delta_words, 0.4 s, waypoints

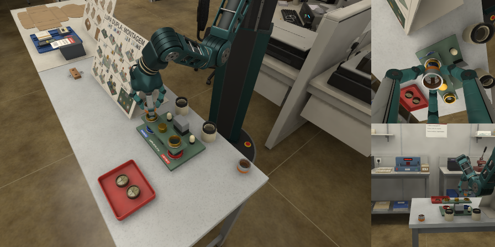R -113 467 515, 0 100 0, 96 0 -30, 35, tips 0 -27 152, 22 12 152, -22 13 151. Base. Camera 588, 1 73 69, 100 -1 0

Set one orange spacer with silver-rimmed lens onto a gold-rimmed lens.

R right 1 down 23 tipaway 0 close 14t500507498i491495496m509495496 B500500500
